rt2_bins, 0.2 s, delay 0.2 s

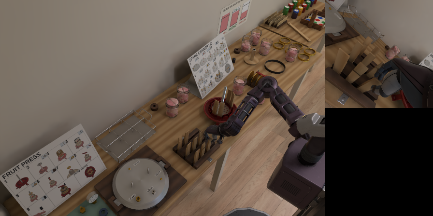R 477 -75 127, 0 0 -100, 100 -9 0, 20, tips 12 23 104, 20 56 106, 6 56 105, -8 33 56, -18 33 50. Base. Camera 105 755 1331, 44 -51 -74, -76 -65 0

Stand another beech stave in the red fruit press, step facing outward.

0 128 128 128 128 128 128 235 128 129 128 128 125 128 128 126 128 128 128 128 128 128 128 128 128 128
